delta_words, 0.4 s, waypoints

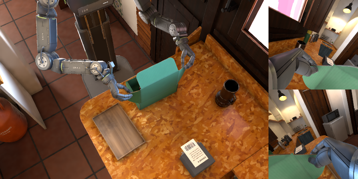R -71 1109 552, 91 38 -14, -15 -1 -99, 0, tips 12 31 104, 17 42 104, 4 43 105, -10 45 102, -23 49 92. L 201 1105 703, -36 38 -85, -92 1 40, 0, tips 12 -33 104, 16 -44 105, 3 -45 106, -10 -47 102, -25 -48 91. Base. Camera 1307, -4 89 46, 100 5 0

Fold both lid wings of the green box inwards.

R left 1 down 1 away 29 cw 25 tipright 1t502517492i500493497m500493497r500496498l500498500 L left 24 down 1 away 16 ccw 25t503479491i500510495m501507496r500503499l502501500 B500500500
